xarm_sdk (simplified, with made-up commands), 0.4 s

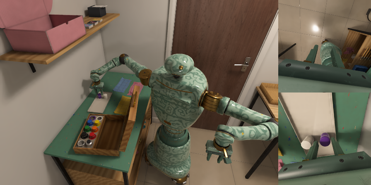R 223 -696 835, -2 0 -100, 50 -87 -1, 41. L 344 369 947, 0 0 -100, 37 -93 0, 41. Base. Camera 944 355 1750, -63 -50 -60, -61 79 -2
right.set_servo_cartesian([222.7, -696.5, 835.3, -179.4, 1.0, 30.0])
right.set_gripper_position(317)
left.set_servo_cartesian([343.7, 369.3, 947.5, 179.8, 0.2, 21.4])
left.set_gripper_position(320)
base.move(0.0, 0.0, 0.0)

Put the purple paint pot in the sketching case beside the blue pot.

right.set_servo_cartesian([223.0, -696.5, 827.9, -179.5, 1.0, 30.1])
left.set_servo_cartesian([343.9, 369.4, 947.4, 179.9, 0.2, 21.4])
